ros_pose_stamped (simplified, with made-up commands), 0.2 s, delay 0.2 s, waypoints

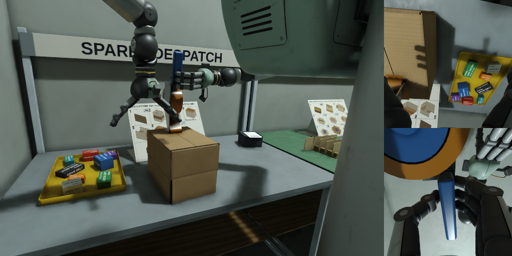R 535 42 1227, 2 100 -4, -98 1 -20, 16, tips 0 -18 144, 23 15 146, 0 15 147, -23 15 147. L 441 186 1086, 1 -1 -100, 1 100 -1, 126, tips 0 100 128, 23 -102 129, 0 -102 129, -23 -102 129. Base. Camera -194 366 1247, 85 -46 -25, -47 -88 3
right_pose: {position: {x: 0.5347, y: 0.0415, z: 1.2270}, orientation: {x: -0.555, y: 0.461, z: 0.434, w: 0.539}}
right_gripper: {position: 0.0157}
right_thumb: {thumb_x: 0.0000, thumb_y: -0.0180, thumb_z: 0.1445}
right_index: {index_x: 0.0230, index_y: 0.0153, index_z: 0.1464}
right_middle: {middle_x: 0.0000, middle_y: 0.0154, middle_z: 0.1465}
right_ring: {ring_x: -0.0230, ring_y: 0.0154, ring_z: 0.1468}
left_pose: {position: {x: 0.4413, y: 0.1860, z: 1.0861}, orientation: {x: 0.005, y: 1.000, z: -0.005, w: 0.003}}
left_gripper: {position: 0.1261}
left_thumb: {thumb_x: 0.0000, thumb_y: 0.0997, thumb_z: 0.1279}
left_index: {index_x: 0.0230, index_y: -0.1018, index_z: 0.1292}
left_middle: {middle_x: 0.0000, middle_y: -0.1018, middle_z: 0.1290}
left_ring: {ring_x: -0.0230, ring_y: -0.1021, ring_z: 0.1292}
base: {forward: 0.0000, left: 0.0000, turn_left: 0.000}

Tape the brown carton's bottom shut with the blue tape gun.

right_pose: {position: {x: 0.5007, y: 0.0422, z: 1.2233}, orientation: {x: -0.555, y: 0.463, z: 0.436, w: 0.537}}
right_gripper: {position: 0.0009}
right_thumb: {thumb_x: 0.0000, thumb_y: 0.0108, thumb_z: 0.1296}
right_index: {index_x: 0.0230, index_y: -0.0011, index_z: 0.1391}
right_middle: {middle_x: 0.0000, middle_y: -0.0014, middle_z: 0.1396}
right_ring: {ring_x: -0.0230, ring_y: -0.0015, ring_z: 0.1398}
left_pose: {position: {x: 0.4797, y: 0.2233, z: 1.0901}, orientation: {x: -0.001, y: 1.000, z: -0.002, w: 0.001}}
left_thumb: {thumb_x: 0.0000, thumb_y: 0.1025, thumb_z: 0.1249}
left_index: {index_x: 0.0230, index_y: -0.1019, index_z: 0.1288}
left_ring: {ring_x: -0.0230, ring_y: -0.1024, ring_z: 0.1290}
base: {forward: -0.0004, left: -0.0002, turn_left: 0.000}
